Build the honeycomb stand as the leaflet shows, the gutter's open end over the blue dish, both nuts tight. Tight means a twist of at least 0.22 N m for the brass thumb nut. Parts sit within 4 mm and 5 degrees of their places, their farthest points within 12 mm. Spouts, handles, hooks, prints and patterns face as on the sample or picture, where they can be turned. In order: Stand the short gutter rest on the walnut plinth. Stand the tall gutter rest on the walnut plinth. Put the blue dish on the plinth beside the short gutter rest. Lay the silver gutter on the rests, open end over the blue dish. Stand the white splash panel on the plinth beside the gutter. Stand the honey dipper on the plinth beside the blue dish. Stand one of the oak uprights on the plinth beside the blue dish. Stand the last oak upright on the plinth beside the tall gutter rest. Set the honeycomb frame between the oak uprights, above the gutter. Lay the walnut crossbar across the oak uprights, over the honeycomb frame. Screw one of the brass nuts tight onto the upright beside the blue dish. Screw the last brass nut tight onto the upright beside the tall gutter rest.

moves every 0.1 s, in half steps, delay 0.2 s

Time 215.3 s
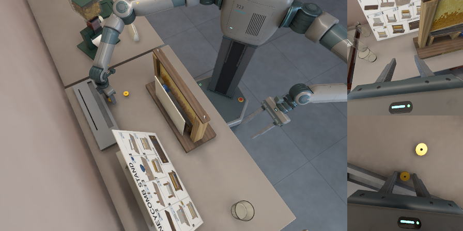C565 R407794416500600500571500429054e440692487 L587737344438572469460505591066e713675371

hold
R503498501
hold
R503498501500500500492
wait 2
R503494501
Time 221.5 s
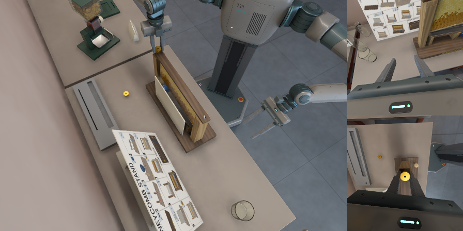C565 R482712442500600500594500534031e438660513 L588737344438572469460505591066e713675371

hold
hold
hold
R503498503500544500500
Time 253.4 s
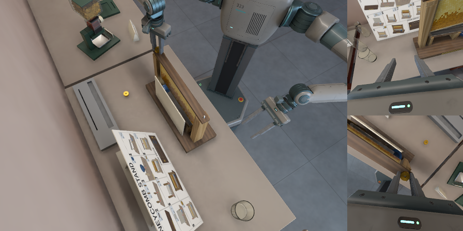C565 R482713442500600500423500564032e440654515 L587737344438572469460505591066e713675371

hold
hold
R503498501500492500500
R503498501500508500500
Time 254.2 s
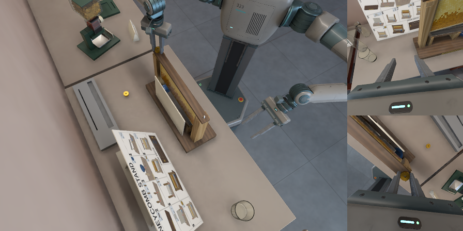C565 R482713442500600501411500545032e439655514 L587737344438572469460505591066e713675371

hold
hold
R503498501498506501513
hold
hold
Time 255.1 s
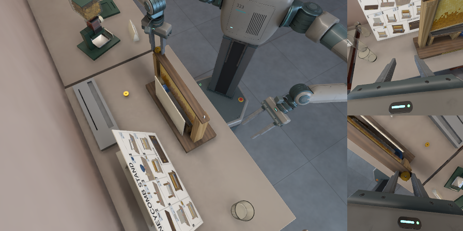C565 R482713442500600500413500549045e439655515 L587737343438572469460505591066e713675371

R501466502
R501454502
R503454503
R503462503
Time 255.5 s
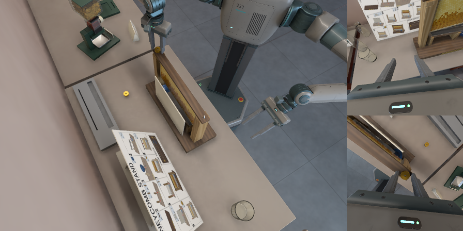C565 R482709442500600500413500549045e440654515 L587737343438572469460505591066e713675371

hold
hold
hold
hold
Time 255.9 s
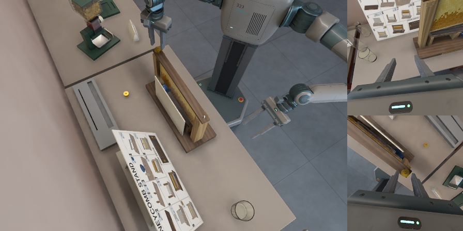C565 R482705442500600500413500549045e440652514 L588737343438572469460505591066e713675371

R491494499
R479490495500502500500e501496502
R453482487500504500500e501496504
R429476480500506500500
R405474472500506500500
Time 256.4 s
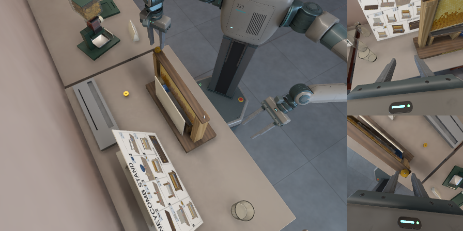C565 R480704441500600500413500550045e440652515 L587737343438572469460505591066e713675371

R386478466500508500500
R377486463500508500500
R372494462501508502510
R382512465499508503500e499502485
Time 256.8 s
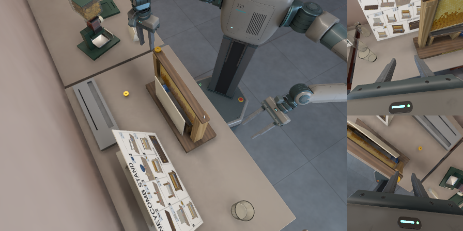C565 R465700436501600500415500553045e440653515 L587737344438572469460505591066e713675371

R394532470499510503500e497510486
R418562478499510503500e496518489
R440588485499510503500
R458612489499508503500
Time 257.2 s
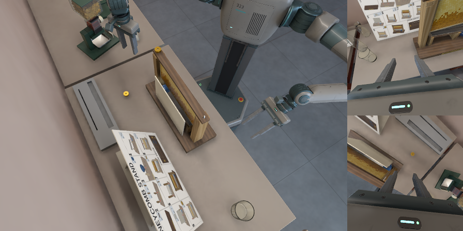C565 R446703431501600500418501557055e439654513 L587737343438572469460505591066e713675371

R469626492499508503500
R476634493499508503500
R479636495498508501500
R480636497498508501500e495538491
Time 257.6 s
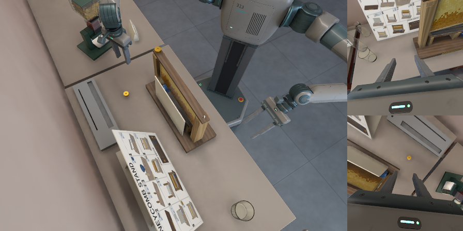C565 R439721429500600501421500561055e438661513 L587737344438572469460505591066e713675371

R478636497500510500500e496532482
R480634497500510500500
R479634495498510501500
R479636495498508501500
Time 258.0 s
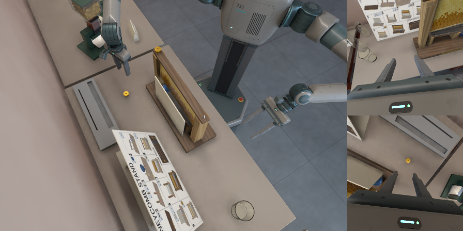C565 R435743428500600501424500565055e437667512 L587737344438572469460505591066e713675371

R479634495499508503500
R482624496499508503500
R484610497499508503500e501532461
R489584498
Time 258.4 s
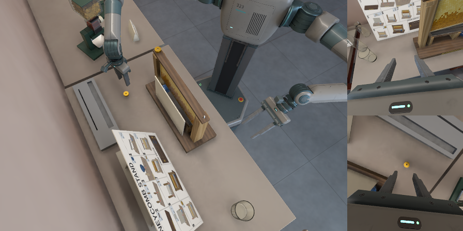C565 R431765426500600501427500568055e437674507 L587737344438572469460505591066e713675371

R491558499498504501500
R496530501
hold
R501502502
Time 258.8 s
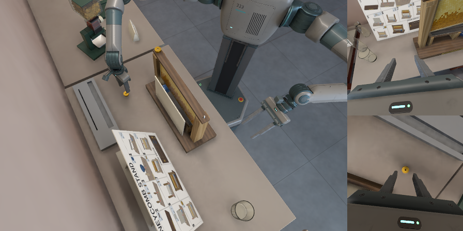C565 R429779426500600501429500571055e437677504 L587737343438572469460505591066e713675371

hold
hold
hold
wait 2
R502496499
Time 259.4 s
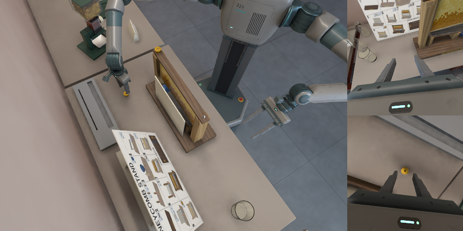C565 R429780426500600500429500571055e437677504 L587737344438572469460505591066e713675371

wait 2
R502506499
R502518499
R502536499
R502550499
R502558499
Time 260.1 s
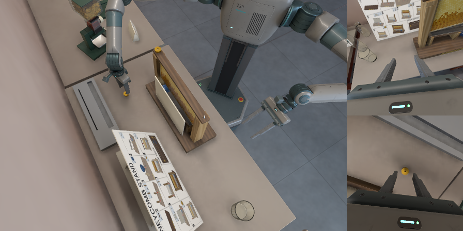C565 R429781425500600500429500571055e437678502 L587737344438572469460505591066e713675371

R503558501
R503546501
R503532501
R503516501
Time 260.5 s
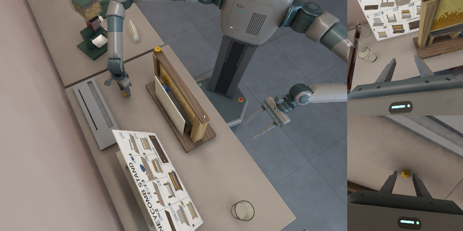C565 R429791425500600500429500571055e438682499 L587737343438572469460505591066e713675371

hold
hold
R501498502500500500471
hold
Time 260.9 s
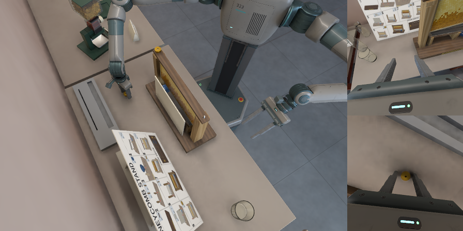C565 R429794425500600500429500571055e438683499 L587737344438572469460505591066e713675371

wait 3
R503498501500500500492
hold
hold
R503494501
R501486502
R501472502
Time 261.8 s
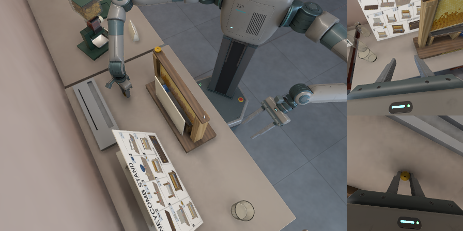C565 R429794425500600500429500571031e438683498 L587737344438572469460505591066e713675371

R502458499
R508438497500496500500e498472507
R514418493500490500500
R523398486500482500500
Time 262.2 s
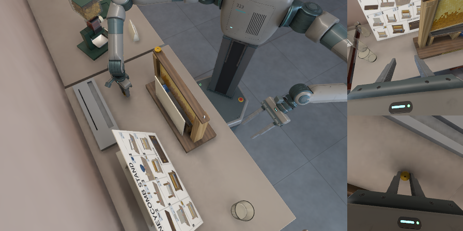C565 R429790425500600500429500571031e437681500 L587737344438572469460505591066e713675371

R531382480500476500500
R536372477500472500500
R540364475500470500500
R543362472502468499500e504446488
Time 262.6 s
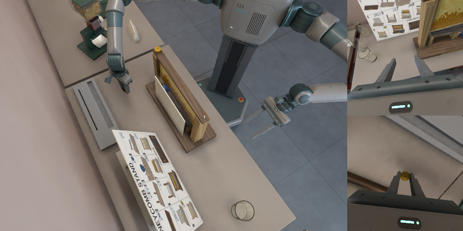C565 R432774423500600500423500564031e437675503 L587737344438572469460505591066e713675371

R544360474502468499500
R543360472502468499500
R544360474502468499500
R543362472500468500500
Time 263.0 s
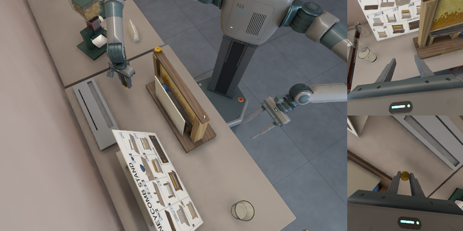C565 R439752418500600500413500549031e438666502 L587737344438572469460505591066e713675371

R543362472500468500500
R543362472500468500500e514442467
R544360474500468500500e516438462
R544362474502468499500e520436459
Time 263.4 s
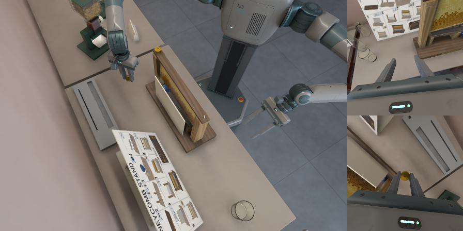C565 R445730413500600500406500533031e439659498 L587737343438572469460505591066e713675371

R547366471502466499500e522440454
R554380466502466499500e526442446
R566400458500468500500
R583430445500468500500
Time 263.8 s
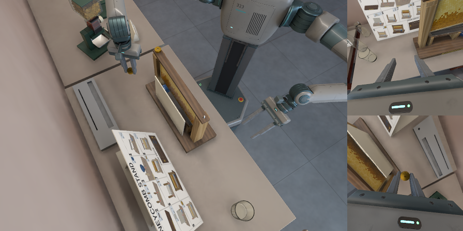C565 R452709408500600500401500515031e442649492 L587737344438572469460505591066e713675371

R597456434500468500500
R609478425500468500500
R616490421499468498500e545474399
R620496419499468498500
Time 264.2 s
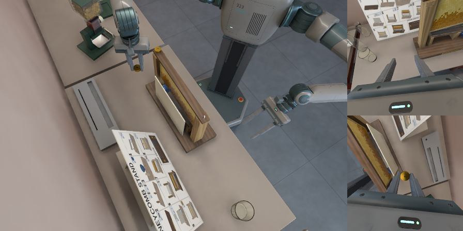C565 R465697399500600501400500497031e447642479 L587737344438572469460505591066e713675371

R620496419499468498500
R622498419497468499500
R622498419498466501500
R620500419498466501500
